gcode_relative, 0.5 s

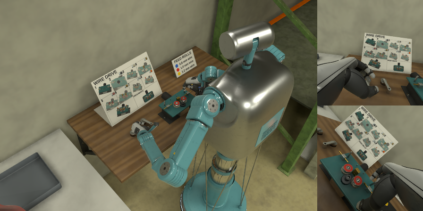R 378 -74 138, 0 0 -100, 98 19 0, 46, tips 15 5 124, 15 88 125, 6 43 75. L 350 315 157, 26 -70 -67, -94 -35 0, 22, tips 15 -29 125, 24 -66 126, 6 -65 126. Base. Camera -483 970 1461, 50 -46 -73, -67 -74 0

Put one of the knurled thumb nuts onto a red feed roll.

T1 G91 G1 X-49.7 Y-74.3 Z-6.8 A0.0 B0.4 C36.4 S26.0
T1 M100 (thumb) 1.1 15.5 -0.5
T1 M100 (index) 0.7 -13.2 -0.9
T1 M100 (middle) 0.0 0.0 -2.9
T2 G91 G1 X0.0 Y0.0 Z0.0 A0.0 B0.0 C0.0 S22.2
